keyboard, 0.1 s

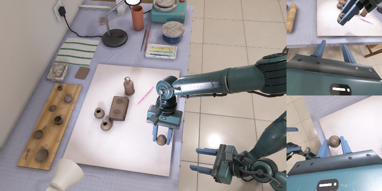R 21 779 383, -12 91 -40, -96 1 29, 38. L 137 789 310, -79 50 37, 43 1 91, 54. Camera 854, -5 80 60, 100 6 0

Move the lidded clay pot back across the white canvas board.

R> a4 r1 w21 e2 x2
